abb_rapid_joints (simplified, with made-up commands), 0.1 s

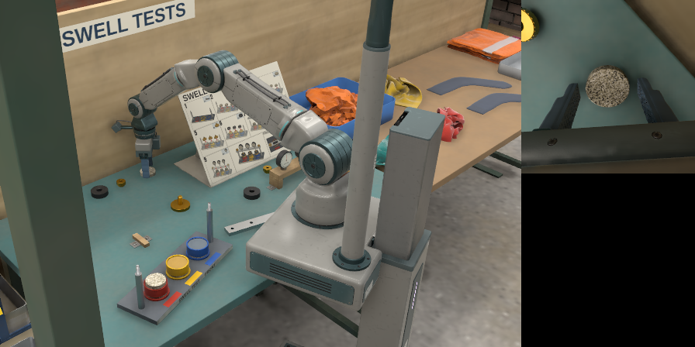R joints 12 66 3 63 -4 51 -36, 709 -115 861, 0 0 -100, 48 -88 0, 65. Torso joints 601. Base. Camera -439 1326 1967, 39 -76 -53, -88 -47 2
MoveAbsJ [11.6,65.8,3.2,62.8,-4.1,51.4,-36.4], v10, fine, tool0;
g_MoveTo 64.7;
Set_torso [601.2];
Set_base [0.0,0.0,0.0];

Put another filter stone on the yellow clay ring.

MoveAbsJ [11.6,66.2,3.2,62.8,-4.1,51.0,-36.4], v50, fine, tool0;
